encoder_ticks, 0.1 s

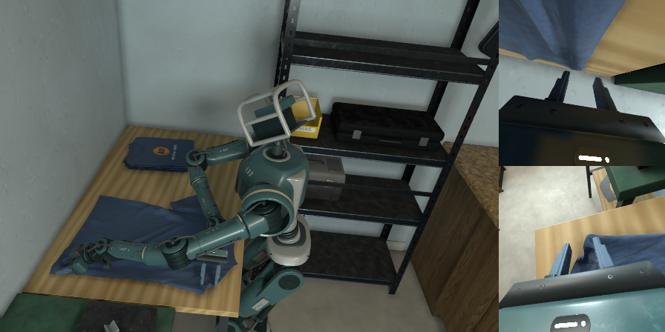R joints 78 -12 -116 102 31 -34 -122, 223 260 841, 1 74 -67, 100 -2 0, 40. L joints 71 26 -94 48 35 -25 -119, 758 258 841, 82 1 -57, -1 100 0, 44. Torso joints 386. Base. Camera 140 1253 2025, -1 -83 -55, -99 -5 9
2933,1912,729,3204,2400,1659,661,40,2858,2346,977,2593,2448,1761,699,44,386,0,0,2048

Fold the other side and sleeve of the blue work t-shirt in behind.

2964,1971,753,3297,2396,1613,686,43,2887,2393,977,2686,2460,1706,698,47,385,0,0,2048
